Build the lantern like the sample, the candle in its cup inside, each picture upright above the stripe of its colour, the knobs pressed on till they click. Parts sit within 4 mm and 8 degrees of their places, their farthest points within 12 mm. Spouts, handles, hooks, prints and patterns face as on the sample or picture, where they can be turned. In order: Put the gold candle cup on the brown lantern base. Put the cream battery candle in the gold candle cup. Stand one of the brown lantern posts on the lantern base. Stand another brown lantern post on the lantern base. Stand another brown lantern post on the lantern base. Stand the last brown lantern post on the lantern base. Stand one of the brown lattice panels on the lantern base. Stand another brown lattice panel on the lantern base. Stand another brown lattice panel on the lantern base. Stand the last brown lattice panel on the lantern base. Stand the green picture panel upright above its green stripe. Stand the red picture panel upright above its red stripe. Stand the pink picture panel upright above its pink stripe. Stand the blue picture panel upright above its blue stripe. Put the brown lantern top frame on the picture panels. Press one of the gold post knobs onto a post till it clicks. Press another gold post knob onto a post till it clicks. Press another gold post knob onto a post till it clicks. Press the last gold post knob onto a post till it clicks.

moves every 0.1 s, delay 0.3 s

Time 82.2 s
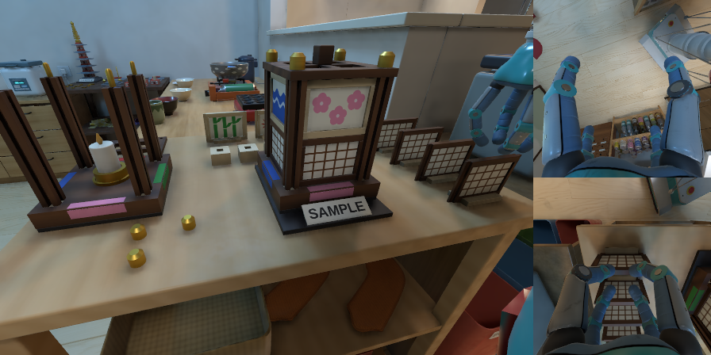C530 R586531332498600500415499552030t500478623i521500623m500522623r478500623e626437286 L386474214500600500576500565126t500573623i573500623m500427623r427500623e389438144 E459530

R501512500m500494500r505500500
R501506500t500505500i496500500m500494500r505500500
R500501500t500505500i496500500m500494500r505500500
Ri496500500m500494499r505500500
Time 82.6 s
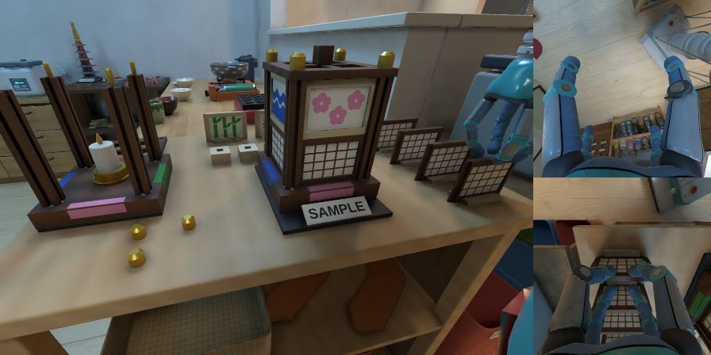C530 R586536332499600500415499552025t500481623i520500623m500519624r480500623e625438290 L386474214500600500576500565126t500573623i573500623m500427623r427500623e389438143 E459530

Rt500499500i496500500m500498499r506500500
Rt500504498i496500498m500493497r506500497
Rt500512494i485500492m500483491r516500491
R500498500t500519489i476500484m500474483r524500483
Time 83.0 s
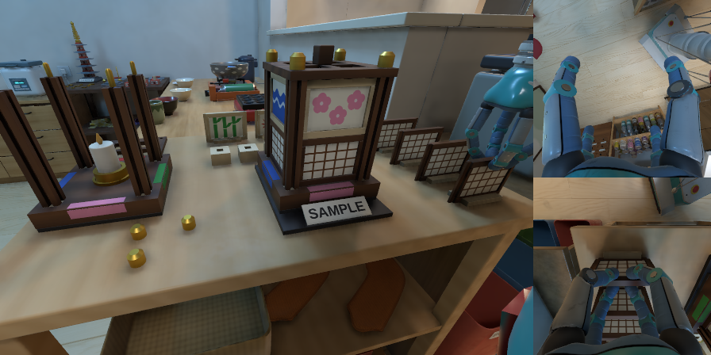C530 R586538333499600500415499552016t500485624i516500623m500514624r485500624e625438291 L386474214500600500576500565126t500573623i573500623m500427623r427500623e389438144 E459530

R500493500t500520487i473500482m500472480r526500481
R500486500t500519488i475500483m500473481
R500476500r525500483
R500467500e505497478
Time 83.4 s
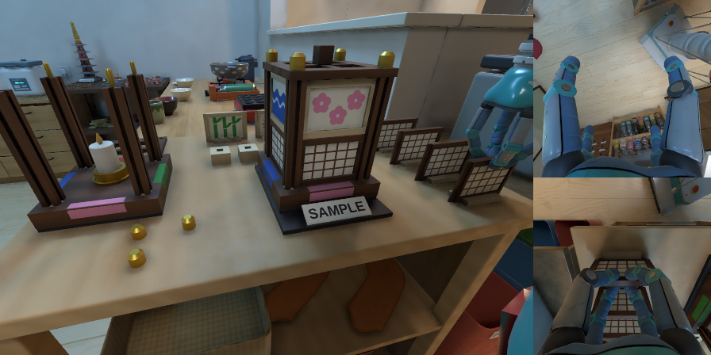C530 R586538332499600500415499552012t500487623i514500622m500512623r488500623e625438291 L386474214500600500576500565126t500573623i573500623m500427623r427500623e389438144 E459530

R500457499e505498474
R497451498e504498476
R485452495e502499485
R472458491
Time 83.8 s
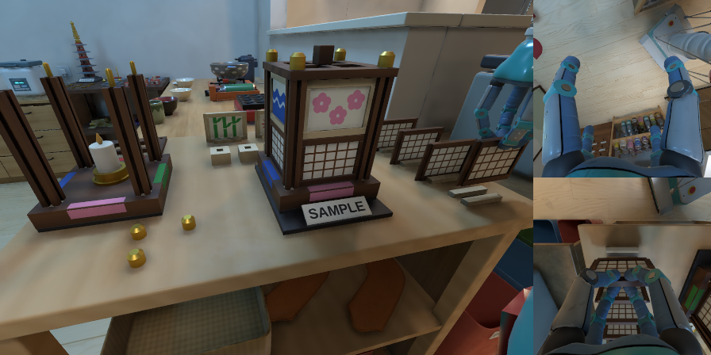C530 R586528333499600500415499552010t500487622i513500622m500511622r488500622e626436285 L386474214500600500576500565126t500573623i573500623m500427623r427500623e389438144 E459530

R461468488
R455476486
R452482485
R453486485
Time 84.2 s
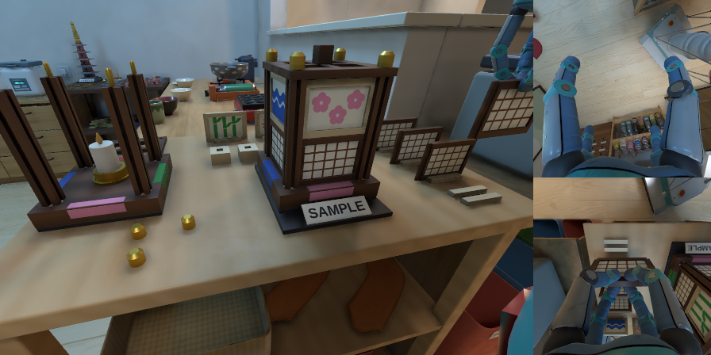C530 R580508330499600500415499552010t500487622i513500622m500511622r488500622e627436278 L386474214500600500576500565126t500573623i573500623m500427623r427500623e389438144 E459530

R461489488500501500500e485493532
R470492490e482484522
R474493491e484490521
R473492491e487505530
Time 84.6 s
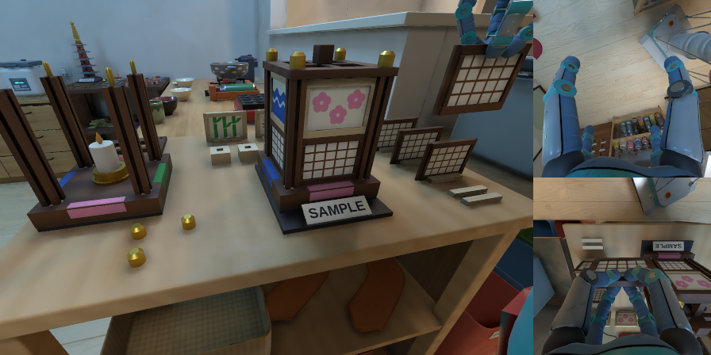C530 R560500324500600500414500552010t500487622i513500622m500511622r488500622e624437291 L386474214500600500576500565126t500573623i573500623m500427623r427500623e389438144 E459530

R467491491
R462490491500500501500
R458489491e458548570
R455488491e443536562
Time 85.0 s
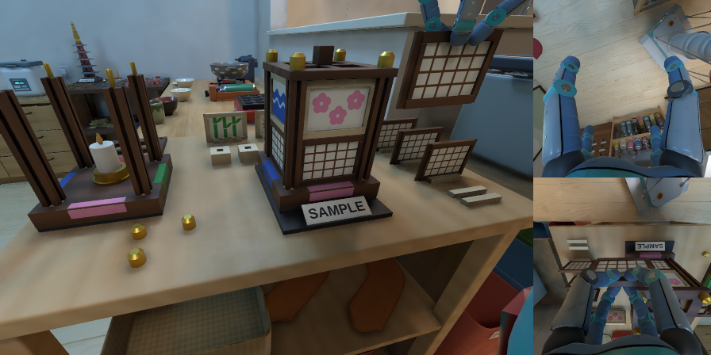C530 R547497319500600500415500553010t500487622i513500622m500511622r488500622e617434303 L386474214500600500576500565126t500573623i573500623m500427623r427500623e389438144 E459530

R451487491e434523551
R449487492e429514538
R448487494
R449487496i475499483m501474482r524499483e440496515
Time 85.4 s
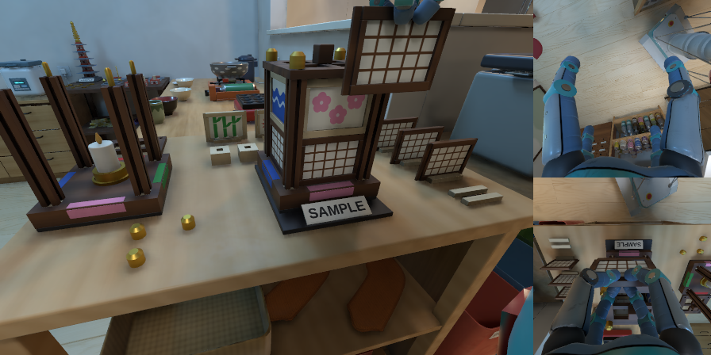C530 R529493315500600500415500552010t500487622i513500622m500511622r488500622e600451330 L386474214500600500576500565126t500573623i573500623m500427623r427500623e389438143 E459530

R449487498i475499483m501474482r524499483e450482505
R448486499500500501500i475499483m501474482r524499483e452481500
R448486502i476499483m501474482r524499483e454481496
R449487504i476499483m501474482r524499483e457485494
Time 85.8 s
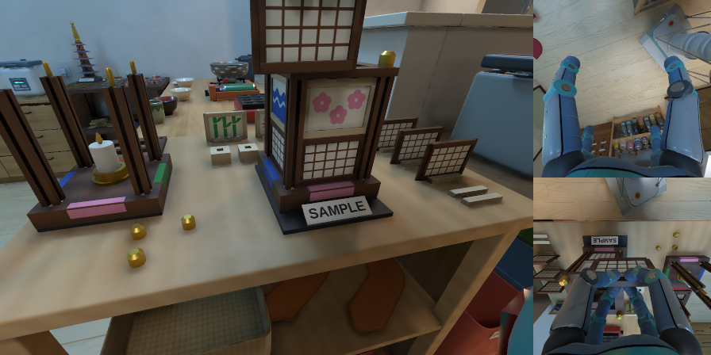C530 R507487313500600500415500552010t500487622i513500622m500511622r488500622e570454343 L386474214500600500576500565126t500573623i573500623m500427623r427500623e389438143 E459530

R449486506i476499483m501474482r524499483e456490492
R449486507i476499484m501474482r524499483e457487488
R449487508i476499484m501474482r524499483e458485484
R449487508i476498484m501474482r524498483
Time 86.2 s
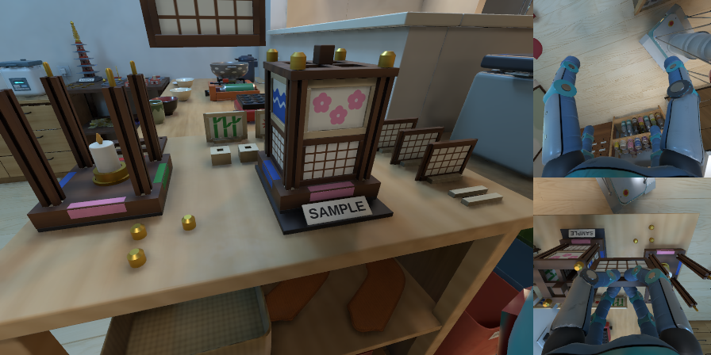C530 R484482313500600500415500553010t500487622i513500622m500511622r488500622e549446341 L386474214500600500576500565126t500573623i573500623m500427623r427500623e389438143 E459530

R449490508i476498483m501474482r524498483
R449496508i476498483m501474482r524498483
R456507506i476498483m501474482r524498483
R470521504i476498483m501474482r524498483
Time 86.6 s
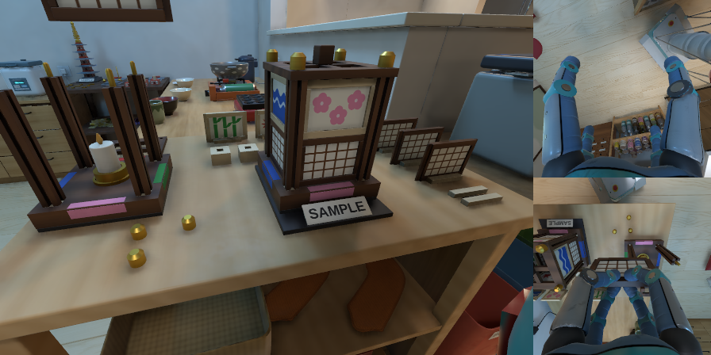C530 R461476316500600499415500552010t500487622i513500622m500511623r488500622e530441335 L386474214500600500576500565126t500573623i573500623m500427623r427500623e389438144 E459530

R484526503i476498483m501474482r524498483
R495521502i476498483m501474482r524498483
R500512500i476498483m501474482r524498483
R501504499i476498483m501474482r524498483
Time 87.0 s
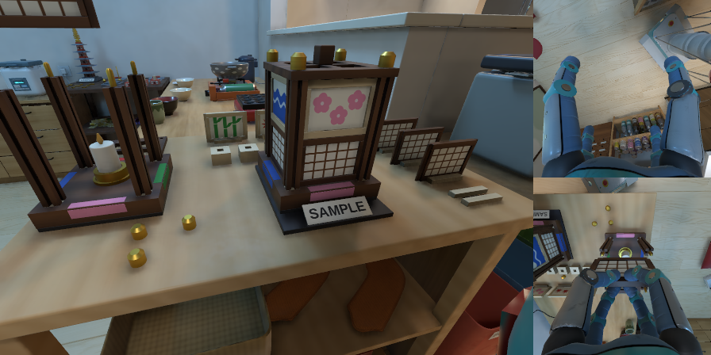C530 R443480319500600499415501552010t500487622i513500622m500511623r488500622e513444327 L386474214500600500576500565126t500573623i573500623m500427623r427500623e389438144 E459530

Ri476498483m501474482r524498483
Ri476498484m501474482r524498483
Ri476498484m501474482r524498483
R501499499i476498483m501474482r524498483
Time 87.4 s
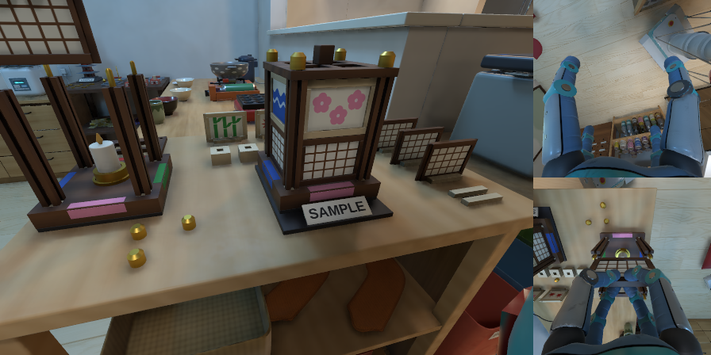C530 R441487319500600500415500552010t500487622i513500622m500511623r488500622e512447327 L386474214500600500576500565126t500573623i573500623m500427623r427500623e389438143 E459530

R500500499i476498483m501474482r524498483
R500501500i476498483m501474482r524498483
R500503499i476498484m501474482r524498483
R501504499i476498484m501474482r524498483
R501504499i476498484m501474482r524498483
R501504500i476498483m501474482r524498483
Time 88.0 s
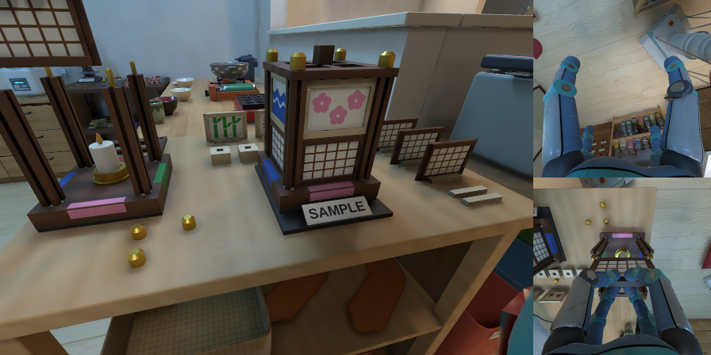C530 R441487319500600499415500553010t500487622i513500622m500511623r488500622e512448327 L386474214500600500576500565126t500573623i573500623m500427623r427500623e389438143 E459530

R501504500i476498483m501474482r524498483
R501504500i476498484m501474482r524498483
R500504499i476498484m501474482r524498483
R500504499i476498484m501474482r524498483
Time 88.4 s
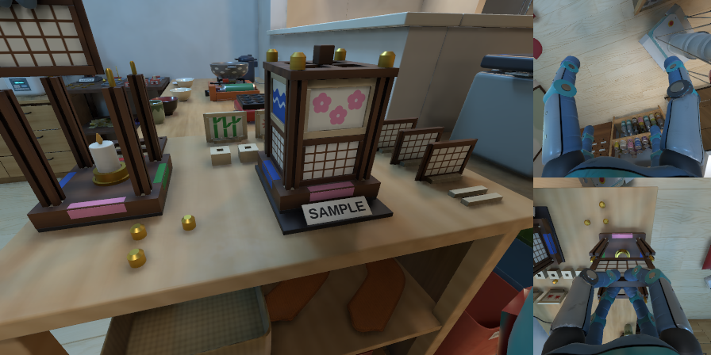C530 R441490319500600500415500552010t500487622i513500622m500511623r488500622e512449328 L386474214500600500576500565126t500573623i573500623m500427623r427500623e389438143 E459530

R501504499i476498483m502474482r524497483e502500501
R501504499i476497483m502474482r524497483e503499501
R501503499i476497484m502474482r524497483
R500503499i476497484m502474482r524497483
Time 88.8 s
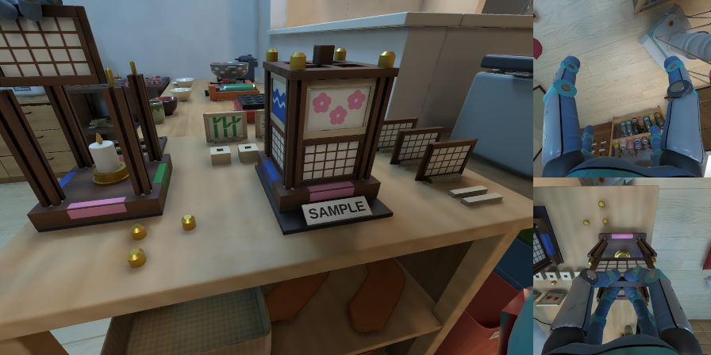C530 R441492319500600499415500553010t500487622i513500622m500511623r488500622e512450328 L386474214500600500576500565126t500573623i573500623m500427623r427500623e389438143 E459530

R500501500i476497484m502474482r524497483
Ri476497483m502474482r524497483
Ri476497483m502474482r524497483
Ri476497483m502474482r524497483
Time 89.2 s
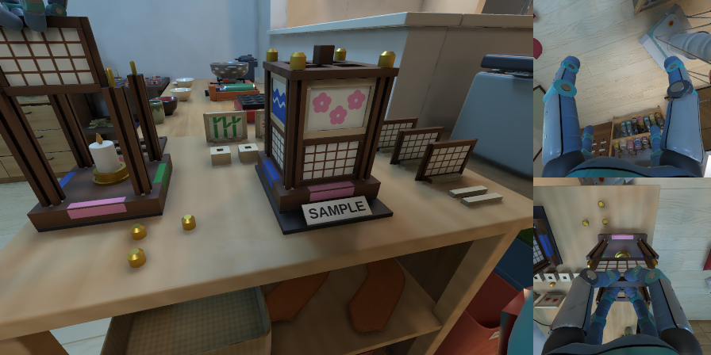C530 R441494319500600499415500553010t500487622i513500622m500511623r488500622e513450329 L386474214500600500576500565126t500573623i573500623m500427623r427500623e389438144 E459530

R501501499i476497484m502474482r524497483
R501506499i476497484m502474482r524497483
R501515499i476497483m502474482r524497483
R500527499i476497483m502474482r524497483
R500535499i476497483m502474482r524497483
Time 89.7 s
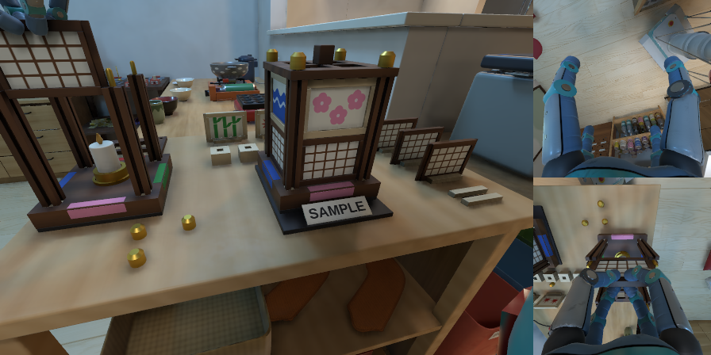C530 R441495319500600499415500552010t500487622i513500622m500511623r488500622e513451329 L386474214500600500576500565126t500573623i573500623m500427623r427500623e389438144 E459530

R500538500i476497484m502474483r524497484
R500539500i476497484m502475483r524497484
R500539499i476497484m502475483r524497484
R501535499i476497483m502474482r524497483e499518501
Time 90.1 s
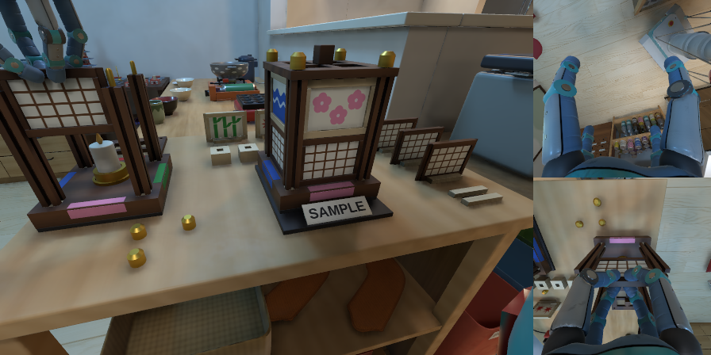C530 R441508319500600499415500553010t500487622i513500622m500511623r488500622e513457330 L386474214500600500576500565126t500573623i573500623m500427623r427500623e389438143 E459530

R501527499i476497484m502474483r524497484e501513501
R501519499i476497484m502475483r524497484e499510500
R500511499i476497484m502475483r524497484e501507500
R500505500t500511494i486498492m501485492r514498492e501503500
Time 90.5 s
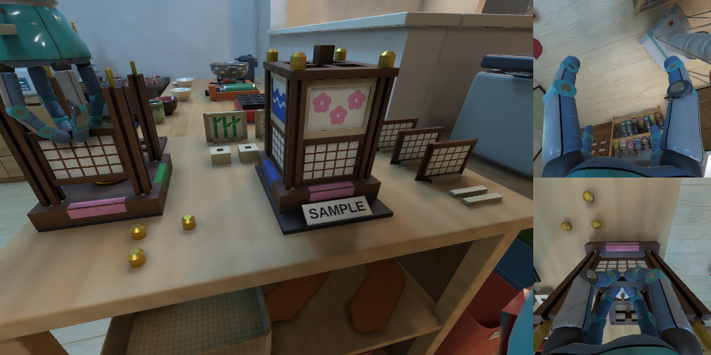C530 R440525319500600499415500553010t500487622i513500622m500511623r488500622e513466331 L386474214500600500576500565126t500573623i573500623m500427623r427500623e389438143 E459530

Rt500501499i498500499m500498499r502500499
R500500500t500499500i501500500m500501500r499500500
Rt500498500i502500500m500502500r498500500
Rt500497500i503500500m500503500r497500500
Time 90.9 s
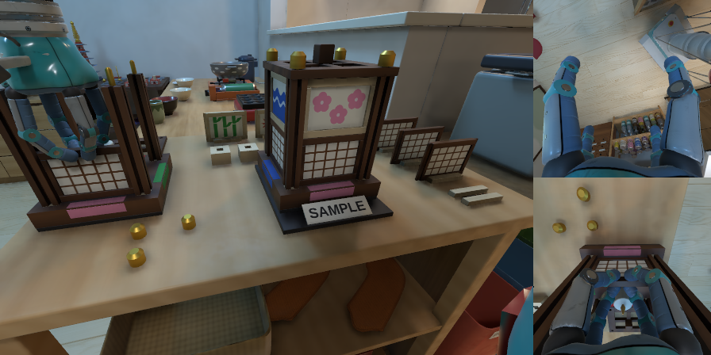C530 R440530319499600499415500553011t500487622i513500622m500512623r488500622e513469331 L386474214500600500576500565126t500573623i573500623m500427623r427500623e389438144 E459530

hold
R501499499m500502499r498500499
hold
R501495500
R500489500m500503500r498500500
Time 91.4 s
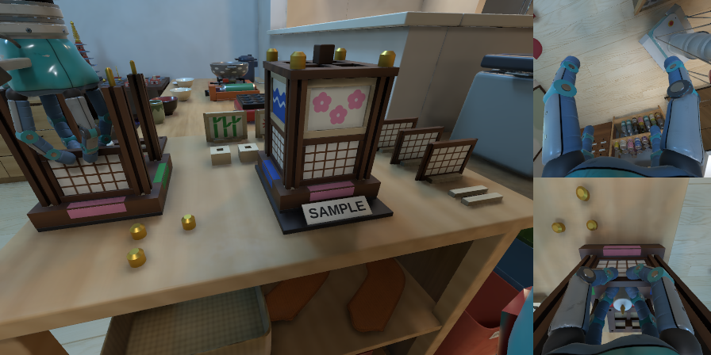C530 R440530319499600499415500553019t500483623i517500622m500515623r484500623e512469331 L386474214500600500576500565126t500573623i573500623m500427623r427500623e389438144 E459530

R500479499t500499500r498500501
R500466499i501500501
R500453500t500498501r498500501
R501446500m500501501
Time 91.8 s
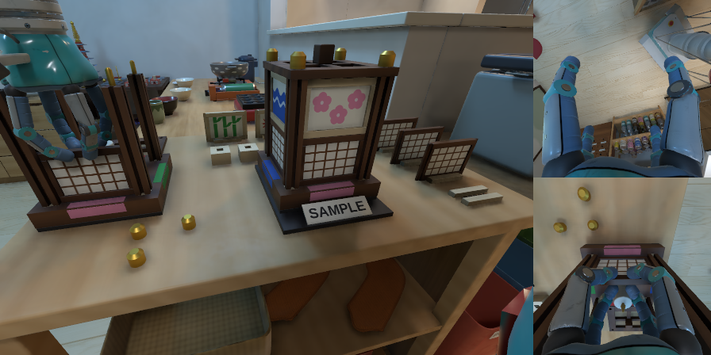C530 R440528319499600499415500553020t500483623i517500622m500516622r483500622e513468331 L386474214500600500576500565126t500573623i573500623m500427623r427500623e389438143 E459530

R509447501i501500500e509471501
R524453504e523473509
R538465507t500498500i503500500m500503500r497500500e535481516
R548478509e543488519
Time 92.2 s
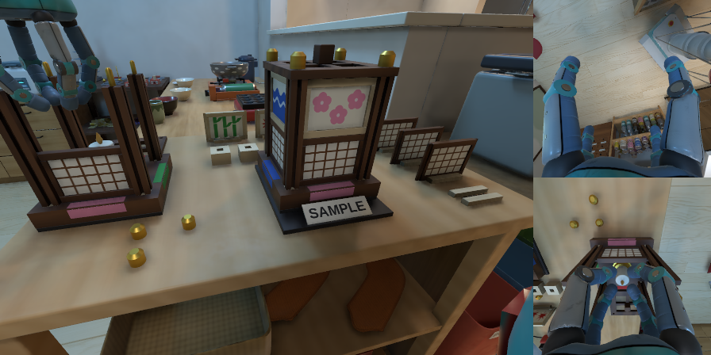C530 R440510320499600499415500553024t500481623i519500623m500519623r481500623e513459331 L386474214500600500576500565126t500573623i573500623m500427623r427500623e389438144 E459530

R553487510m500502500
R555493510
R556495510
R556496511
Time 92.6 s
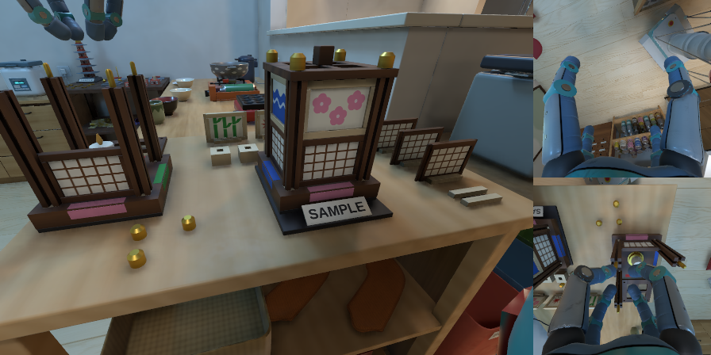C530 R455495323499600500415499552028t500479623i520500623m500521623r480500623e527450337 L386474214500600500576500565126t500573623i573500623m500427623r427500623e389438143 E459530

R555496510
R555496510
R556495510
R556495511
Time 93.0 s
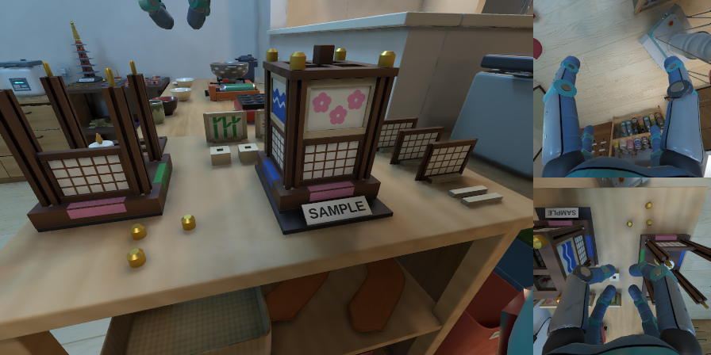C530 R479493328499600500415499553029t500479623i521500623m500522623r478500623e551450342 L386474214500600500576500565126t500573623i573500623m500427623r427500623e389438143 E459530

R555496511
R555496510
R556496510
R556495511
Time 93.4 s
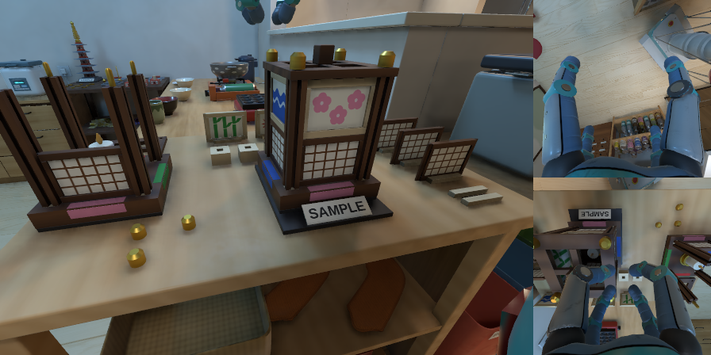C530 R503491333499600500415499553029t500479623i521500623m500522623r478500623e576449340 L386474214500600500576500565126t500573623i573500623m500427623r427500623e389438143 E459530

R555495510
R555495510
R555496511
R556496511
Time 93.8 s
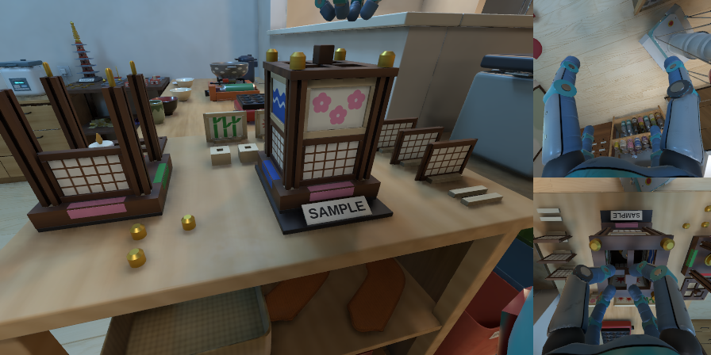C530 R528490338499600500415499552029t500479623i521500623m500522623r478500623e600447329 L386474214500600500576500565126t500573623i573500623m500427623r427500623e389438144 E459530

R556496510e528495458
R555498510e522498462
R554503511e517498466
R552512510e513498470
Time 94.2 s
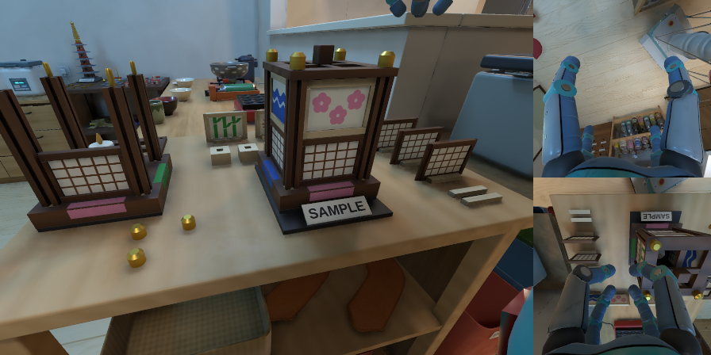C530 R552489343499600500415499553029t500479623i521500623m500522623r478500623e617442310 L386474214500600500576500565126t500573623i573500623m500427623r427500623e389438144 E459530

R542525508
R525540505
R510550502500499499500
R503554500
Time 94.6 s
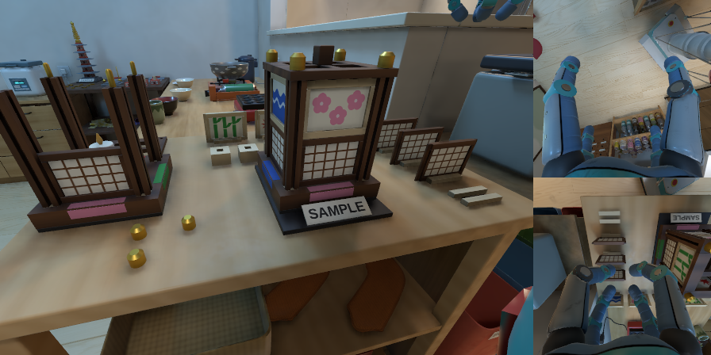C530 R575491348498600500415499553029t500479623i521500623m500522623r478500623e625442295 L386474214500600500576500565126t500573623i573500623m500427623r427500623e389438144 E459530

R501552499
R500548499
R500539499
R500526500
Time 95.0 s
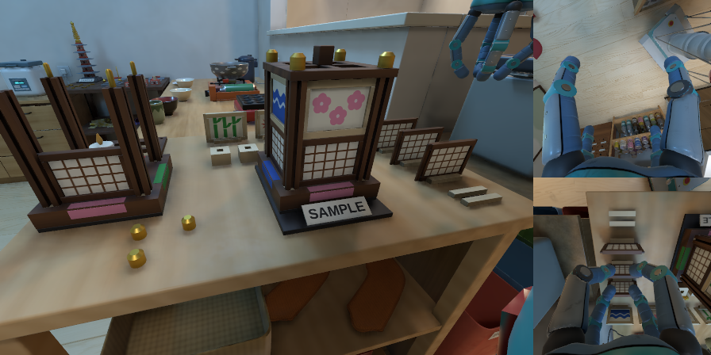C530 R582512350499600500415500552029t500479623i521500623m500522623r478500623e626441293 L386474214500600500576500565126t500573623i573500623m500427623r427500623e389438143 E459530

R500514500
hold
hold
hold
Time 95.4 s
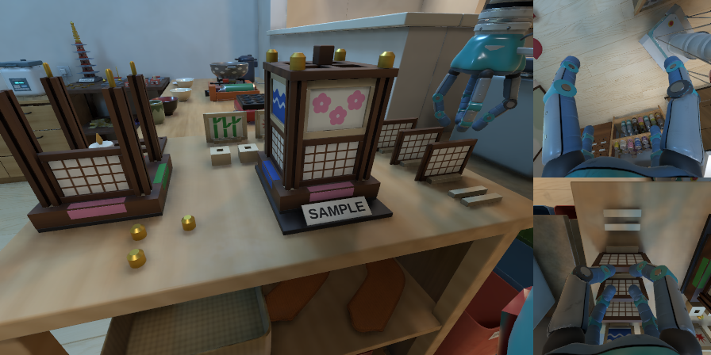C530 R582530349499600500415500552029t500479623i521500623m500522623r478500623e623442300 L386474214500600500576500565126t500573623i573500623m500427623r427500623e389438143 E459530

hold
R500506500
R500514500t500505500i496500500m500495500r504500500
R500515500t500506500i495500500
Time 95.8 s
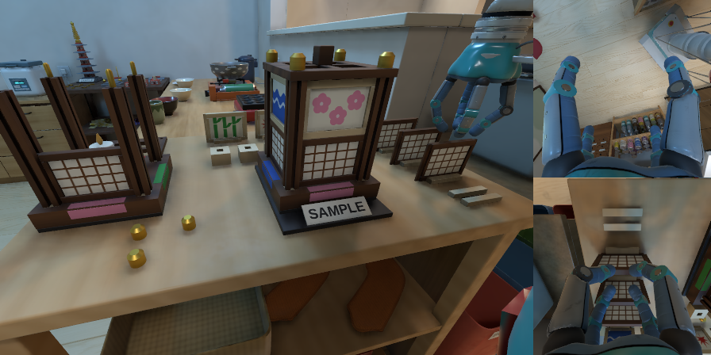C530 R582531349499600500415500552029t500479623i521500623m500522623r478500623e623442300 L386474214500600500576500565126t500573623i573500623m500427623r427500623e389438144 E459530

R501512499t500506500i495500500m500494500r504500500
R501506499t500506500i495500500m500494500r505500500
Rt500506500i495500500m500494500r505500500
R500499500t500506500i495500500m500498500r505500500
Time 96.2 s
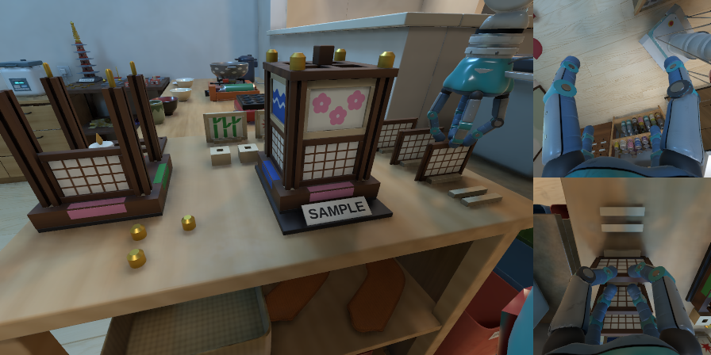C530 R582537350499600500415500552022t500483624i518500623m500518624r481500623e622443303 L386474214500600500576500565126t500573623i573500623m500427623r427500623e389438143 E459530

Rt500500499i494500500m500500499r501500500
Rt500506497i493500497m500491496r507500497
Rt500513492i484500490m500479489r518500490
R499500500t500520487i475500482m500471481r527500482
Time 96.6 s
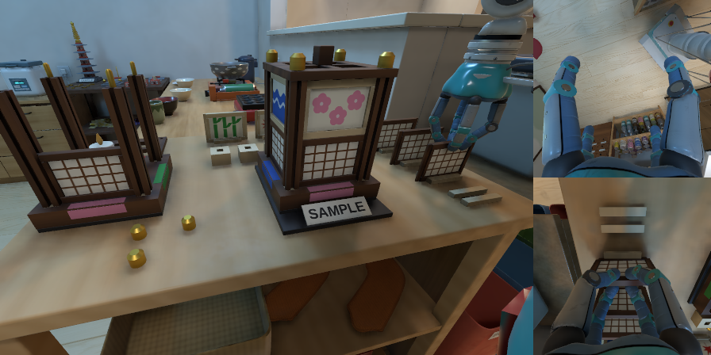C530 R582538350499600500415500552015t500487625i514500624m500515624r484500624e622443304 L386474214500600500576500565126t500573623i573500623m500427623r427500623e389438144 E459530

Rt500521487i474500481m500470480r528500481
Ri475500482
Rt500519488r526500482
Ri476500483m500472481
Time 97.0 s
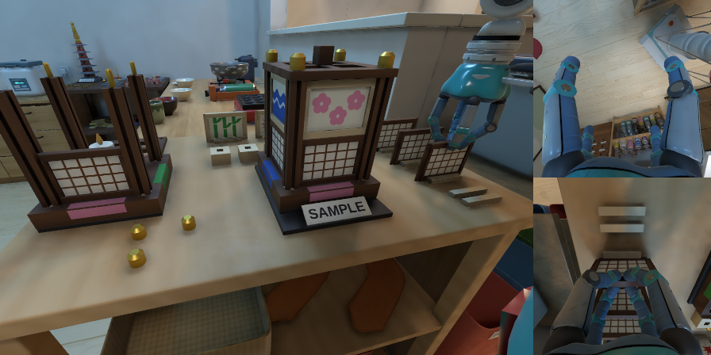C530 R582538350499600500415499552010t500489623i511500622m500513623r486500622e622443304 L386474214500600500576500565126t500573623i573500623m500427623r427500623e389438144 E459530

hold
R500495500
R500489500e504501494
R500480500
R500469500
R500458500
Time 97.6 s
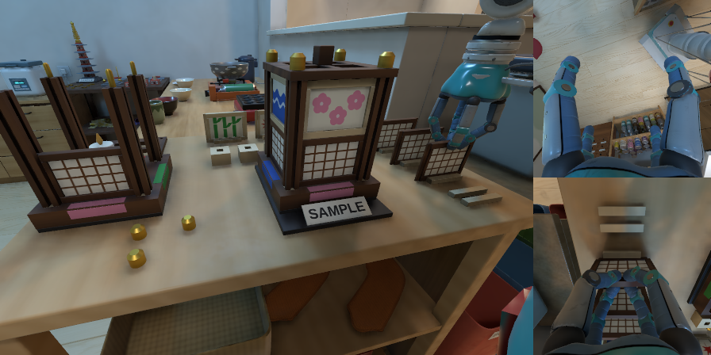C530 R582538350499600500415500552010t500489623i511500622m500513623r486500622e622443304 L386474214500600500576500565126t500573623i573500623m500427623r427500623e389438143 E459530

R500449500
R500445499
R501443500e506501486
R500443500500499501500
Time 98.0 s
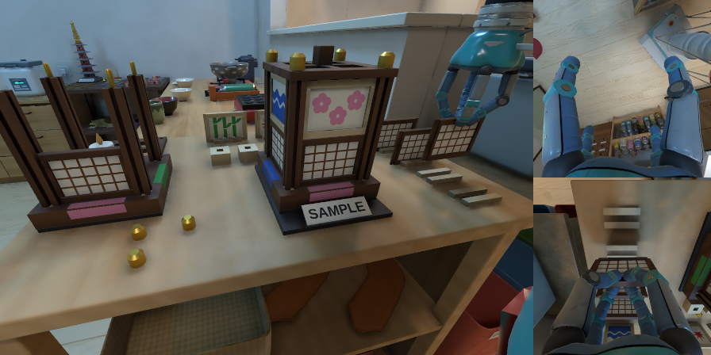C530 R581525350499600500415499552010t500489623i511500622m500513623r486500622e624442298 L386474214500600500576500565126t500573623i573500623m500427623r427500623e389438144 E459530

R498443500500497501500
R490449499500492500500
R476458498500487499500
R463469498500483499500
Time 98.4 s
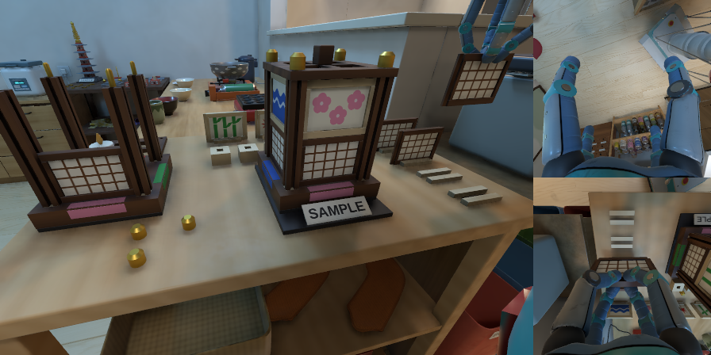C530 R582500350499600500414499551010t500489623i511500622m500513623r487500622e627441292 L386474214500600500576500565126t500573623i573500623m500427623r427500623e389438144 E459530

R455480497499482500500
R450488496499482500500
R447493495500483500500
R445495495500483501500
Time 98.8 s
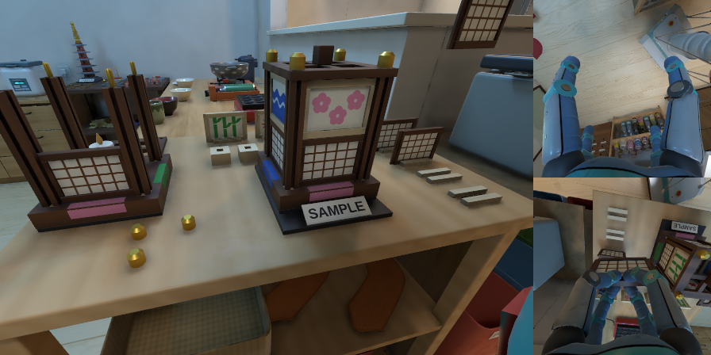C530 R572482349499600500406499535010t500489623i511500622m500513623r487500622e624441298 L386474214500600500576500565126t500573623i573500623m500427623r427500623e389438144 E459530

R444496495500484501500m499472481r525500483
R444495495500484500500m499472481
R444495495500484500500m499472481e456503537
R444495495500484501500m499472481e453500531
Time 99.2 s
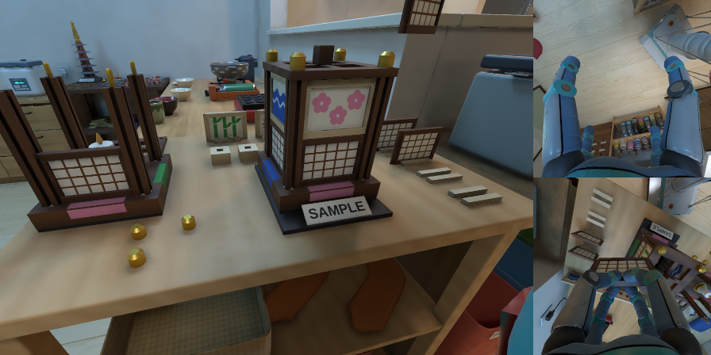C530 R549478346499600500400499509010t500489623i511500622m500513623r487500622e613443316 L386474214500600500576500565126t500573623i573500623m500427623r427500623e389438144 E459530

R445495495501484501500m499472481
R445495495501484500500m499472480
R444495495500483500500m499472480
R444495494500483501500m499472480e446496512
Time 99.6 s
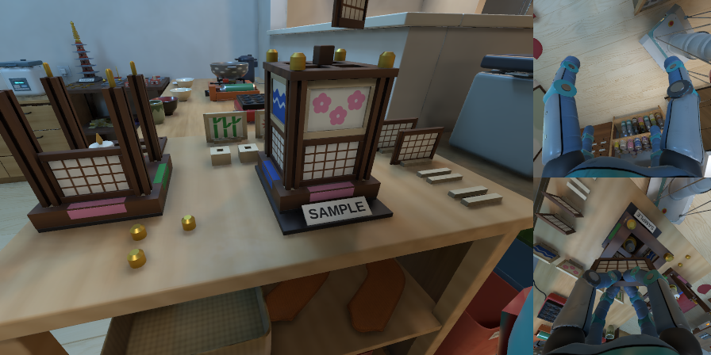C530 R525477344499600499401499485010t500489623i511500622m500513623r487500622e594444332 L386474214500600500576500565126t500573623i573500623m500427623r427500623e389438143 E459530

R445495494500484501500m498472480e448490505
R445495494500484501500m498472480e447490501
R445495495500484500500m498472480e447489496
R445495495501484500500m498472480e447491492
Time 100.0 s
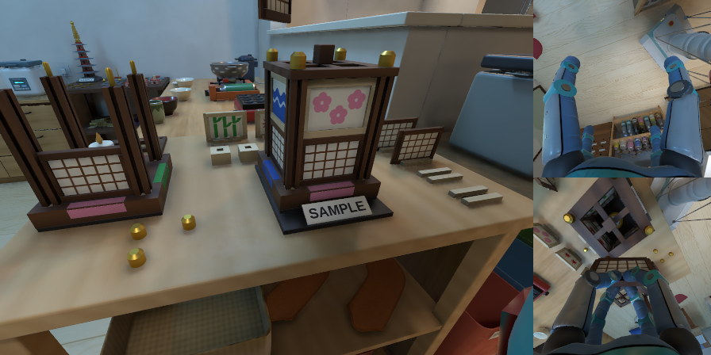C530 R500475342499600499408499460010t500489623i511500622m500513623r487500622e570444340 L386474214500600500576500565126t500573623i573500623m500427623r427500623e389438143 E459530

R446496495501483501500m498472480
R449500495500482501500m498472480
R454505495500482501500i477500484m498472480
R463514496501483500500m498472480
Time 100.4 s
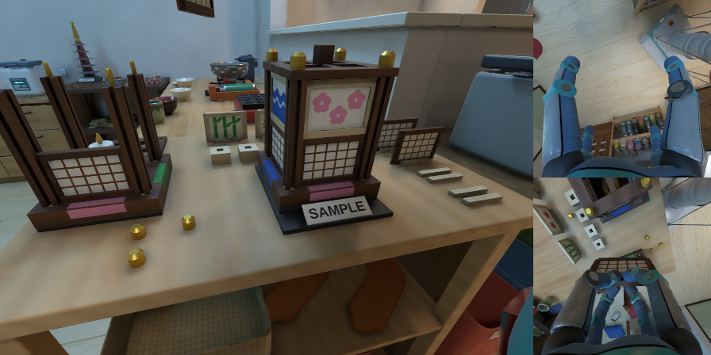C530 R475473339500600499421499439010t500489623i511500622m500513623r487500622e546440339 L386474214500600500576500565126t500573623i573500623m500427623r427500623e389438143 E459530

R473526497501484500500m498472480
R484529498501488501500m498472480
R494523499500494501500m498472480
R500512499t499519488m498472480
